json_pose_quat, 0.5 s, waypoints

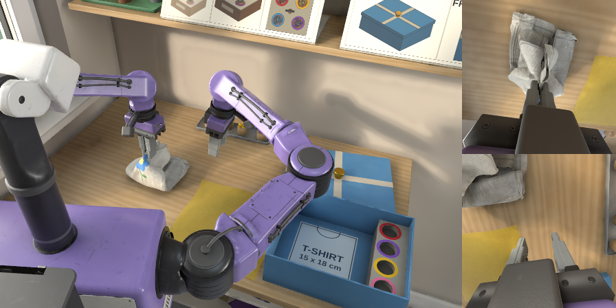R 567 -216 92, 4 13 -99, 95 -30 0, 45. L 511 -30 105, 0 0 -100, -39 -92 0, 7. Base. Camera -364 -311 841, 77 4 -64, 7 -100 1
{"right": {"position": [0.567, -0.216, 0.092], "rotation": [0.040, -0.806, -0.588, -0.056], "gripper": 0.045}, "left": {"position": [0.511, -0.030, 0.105], "rotation": [0.002, -0.980, 0.198, -0.001], "gripper": 0.007}, "base": [0.000, 0.000, 0.000]}

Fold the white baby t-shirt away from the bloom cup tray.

{"right": {"position": [0.566, -0.216, 0.092], "rotation": [0.038, -0.806, -0.588, -0.052]}, "left": {"position": [0.465, -0.013, 0.110], "rotation": [0.002, -0.980, 0.199, -0.001], "gripper": 0.006}, "base": [0.000, 0.000, -0.001]}
